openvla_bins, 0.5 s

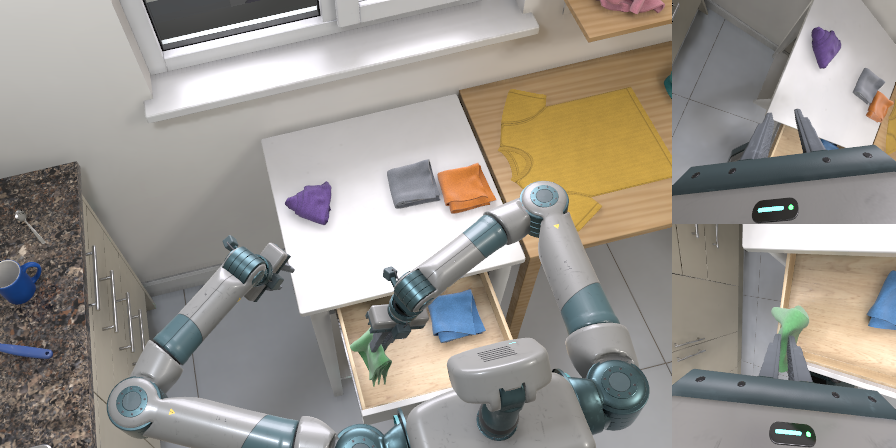R 101 287 1774, -25 57 78, 94 -4 33, 13. L -128 126 1788, 24 14 96, 60 -80 -4, 40. Base. Camera 2536, -8 -52 -85

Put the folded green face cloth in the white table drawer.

128 131 128 128 128 128 18 128 128 128 128 128 128 79 128 128 128
